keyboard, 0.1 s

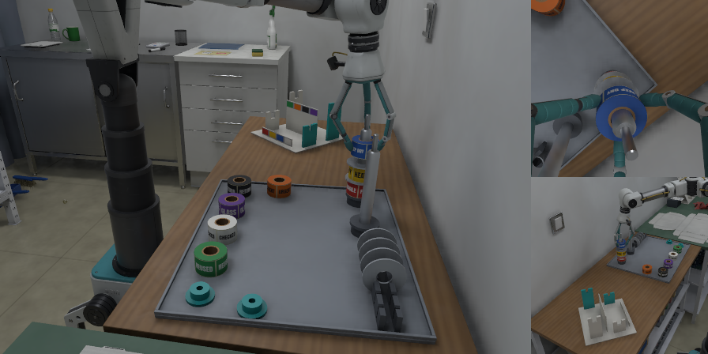R 222 310 843, 13 99 4, 97 -13 19, 51, tips 0 -31 199, 28 17 199, -28 16 199. Base. Camera 466, 0 42 91, 100 -1 0

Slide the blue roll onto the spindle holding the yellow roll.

> f1 w1 x14 thumb 0 -6 0 index 9 5 2 middle -8 5 2
